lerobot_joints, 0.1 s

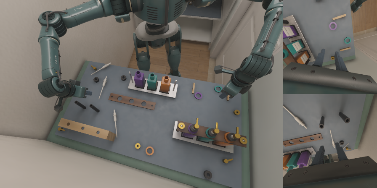R joints 113 65 -117 74 -69 103 30, 425 -460 179, -30 14 -94, -39 -92 -1, 36. L joints 110 27 -116 73 112 -80 76, 559 181 179, 0 0 -100, -60 80 0, 32. Torso joints 426. Base. Camera 756 -176 783, -40 -2 -91, 16 98 -9
{"right_j1.pos": 112.7, "right_j2.pos": 65.4, "right_j3.pos": -117.0, "right_j4.pos": 74.4, "right_j5.pos": -69.4, "right_j6.pos": 103.0, "right_j7.pos": 30.4, "right_grip.pos": 33, "left_j1.pos": 110.1, "left_j2.pos": 27.3, "left_j3.pos": -116.0, "left_j4.pos": 73.0, "left_j5.pos": 111.9, "left_j6.pos": -80.5, "left_j7.pos": 76.4, "left_grip.pos": 29, "t1.pos": 426.3, "forward.pos": 0.0, "left.pos": 0.0, "turn_left.pos": 0.0}

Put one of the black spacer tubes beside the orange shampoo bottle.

{"right_j1.pos": 109.8, "right_j2.pos": 63.2, "right_j3.pos": -116.8, "right_j4.pos": 63.4, "right_j5.pos": -74.7, "right_j6.pos": 102.3, "right_j7.pos": 11.6, "right_grip.pos": 33, "left_j1.pos": 110.1, "left_j2.pos": 27.3, "left_j3.pos": -115.9, "left_j4.pos": 73.0, "left_j5.pos": 111.9, "left_j6.pos": -80.6, "left_j7.pos": 76.4, "left_grip.pos": 29, "t1.pos": 426.3, "forward.pos": 0.0, "left.pos": 0.1, "turn_left.pos": 0.0}
